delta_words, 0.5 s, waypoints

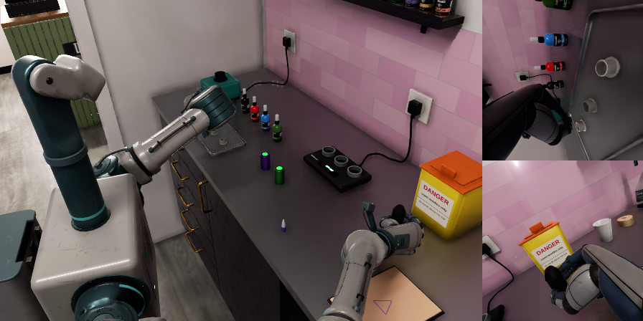R 345 718 731, 16 42 89, 98 0 -18, 26, tips 15 24 122, 24 66 123, 6 65 123, -8 29 64, -17 31 57. L -166 740 1344, -40 64 65, -85 0 -53, 0, tips 16 -37 122, 16 -61 122, 7 -33 72, -8 -29 65, -17 -31 58. Camera 798, -4 58 82, 100 6 0

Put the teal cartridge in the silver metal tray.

R right 0 close 15t501519494i499491498m500491497r500500499l501500501 L left 2 down 23 away 6 tipaway 1 tipleft 1 open 1t500495498i500504499m500500503r500500502l501500503
